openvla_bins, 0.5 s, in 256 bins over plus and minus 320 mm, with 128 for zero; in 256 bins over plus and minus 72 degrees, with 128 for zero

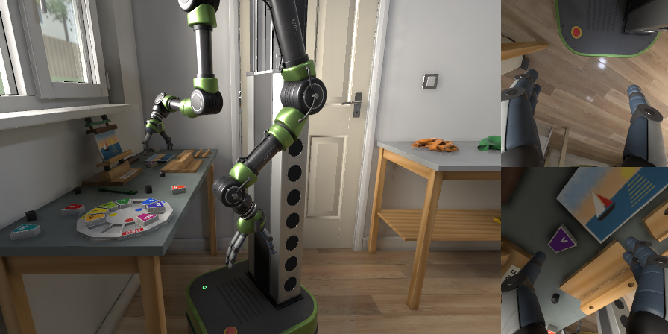R -454 -83 1351, 3 95 30, 63 -25 74, 116, tips 0 -67 145, 12 66 146, -12 66 146. L 4 273 844, 0 96 26, 90 -12 43, 126, tips 0 75 145, 12 -74 147, -12 -74 147. Base. Camera 1089, -1 -96 -26

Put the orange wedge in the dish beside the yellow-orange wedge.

112 114 181 131 180 143 236 128 128 128 128 128 128 128 128 128 128 128 128 128 128 128 255 128 128 128 128 128 128 128 128 128 128 128 128
